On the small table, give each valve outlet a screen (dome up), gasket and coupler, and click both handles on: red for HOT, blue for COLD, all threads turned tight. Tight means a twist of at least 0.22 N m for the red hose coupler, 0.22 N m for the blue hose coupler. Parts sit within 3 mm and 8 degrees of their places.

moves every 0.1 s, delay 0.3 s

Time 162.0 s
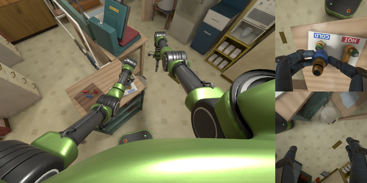C564 R540686411499600510498490599126t500425646i512574647m488574647e544601340 L479702368510599505413511452027t500522629i512478630m488478630e462627292

L500505498
Lt500492497i500509496m500508497
hold
hold
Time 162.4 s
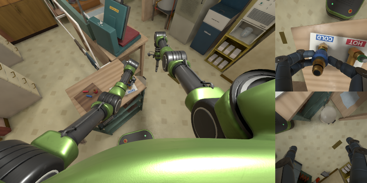C564 R540686411499600510498490599126t500425646i512574647m488574647e545602340 L481705368511599505413511452027t500522629i512478630m488478630e463626294

hold
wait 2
L497499498
hold
hold
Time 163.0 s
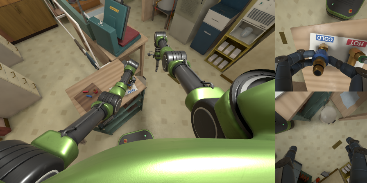C564 R540686411499600510498490599126t500425646i512574647m488574647e545601340 L481705368511599505413512452027t500522629i512478630m488478630e463626294

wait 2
L499500498
L499501498500500501500
L499503498500500502500
L499505498
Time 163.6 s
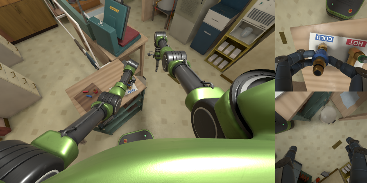C564 R540686411499600510498490599126t500425646i512574647m488574647e545601340 L480705368511599505413512452027t500522629i512478630m488478630e463626294

L499506499
L499506499
L499506498
L499506498
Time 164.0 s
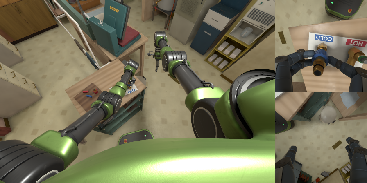C564 R540686411499600510498490599126t500425646i512574647m488574647e545601340 L480707368509599505413510452027t500522629i512478630m488478630e464625295

L499506498
L499506498
L499506498
L499506498
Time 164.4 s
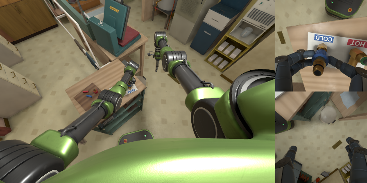C564 R540686411499600510498490599126t500425646i512574647m488574647e545602340 L480709368509600505413510452027t500522629i512478630m488478630e464623296

L499506498
L499506498
L499505497
hold
